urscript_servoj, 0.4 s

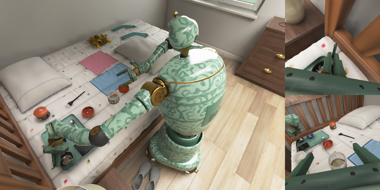R joints 105 6 -107 106 9 -38 -80, 502 213 211, 35 88 -32, 93 -37 0, 110. L joints 1 79 7 66 82 -109 -30, 290 792 92, -47 46 -75, 70 71 -1, 7. Torso joints 124. Base. Camera -158 587 923, 48 -44 -76, -65 -76 2
servoj([1.8341, 0.1046, -1.8715, 1.8437, 0.1619, -0.6583, -1.3976]) # right
rq_move(0) # right
servoj([0.0129, 1.3713, 0.1171, 1.1505, 1.4337, -1.9036, -0.5218]) # left
rq_move(239) # left
set_torso([0.124])
set_base([0.000, 0.000, 0.0000])

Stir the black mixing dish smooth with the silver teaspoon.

servoj([1.8338, 0.1044, -1.8715, 1.8445, 0.1615, -0.6592, -1.3974]) # right
servoj([-0.4403, 1.2102, 0.5546, 1.4955, 0.8347, -1.7004, -0.8016]) # left
rq_move(255) # left
set_base([0.000, 0.000, -0.0002])
